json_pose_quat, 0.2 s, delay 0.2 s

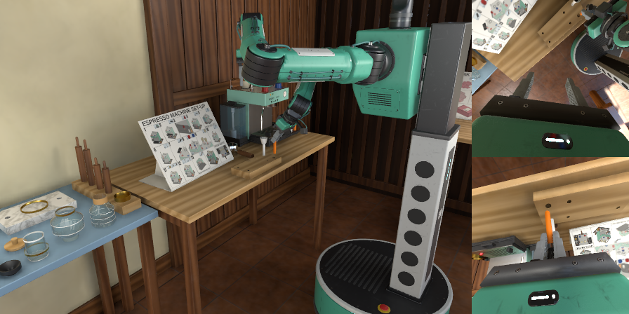R 489 145 119, 57 1 -82, 0 100 1, 12. L 453 362 405, 1 0 -100, -76 -65 -1, 64. Base. Camera -387 1460 628, 60 -72 -35, -77 -64 -2
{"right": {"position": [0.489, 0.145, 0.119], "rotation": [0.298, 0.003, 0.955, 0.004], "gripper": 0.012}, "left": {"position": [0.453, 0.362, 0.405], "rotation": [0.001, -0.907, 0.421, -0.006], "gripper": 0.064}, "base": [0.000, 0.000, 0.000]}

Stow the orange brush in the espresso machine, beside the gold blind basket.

{"right": {"position": [0.486, 0.055, 0.154], "rotation": [0.298, 0.003, 0.955, 0.003], "gripper": 0.000}, "left": {"position": [0.454, 0.361, 0.405]}}
